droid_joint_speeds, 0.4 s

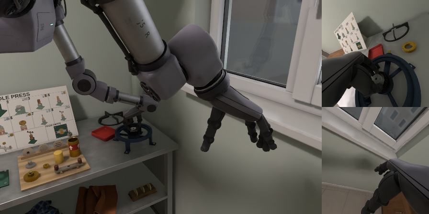R joints -46 118 119 14 -26 106, 487 -386 411, 0 0 -100, 100 0 0, 96, tips 15 -12 123, 26 105 124, 5 106 125, -16 106 122, -40 102 103. L joints 12 4 59 -16 -102 148, 343 384 89, 0 0 -100, 86 -51 0, 28, tips 15 -25 124, 22 -67 126, 5 -69 126, -12 -43 56, -28 -40 50. Torso joints 722. Base. Camera 253 -793 674, 19 91 -37, 98 -21 -1

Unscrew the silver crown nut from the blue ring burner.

[0.00, 0.00, 0.00, -0.01, 0.00, 0.01, 0.00, 0.000, 0.000, 0.000, 0.000, 0.000, 0.000, 0.000, 0.000, 0.000, 0.000, 0.000, 0.000, 0.000, 0.000, 0.000, -0.63, -0.11, 0.63, -0.82, 0.97, -1.63, 0.63, 0.000, 0.007, 0.000, 0.001, -0.015, 0.001, 0.000, -0.011, 0.000, 0.000, 0.003, 0.005, -0.001, 0.000, 0.004, 0.000, 0.000, 0.000, 0.000]
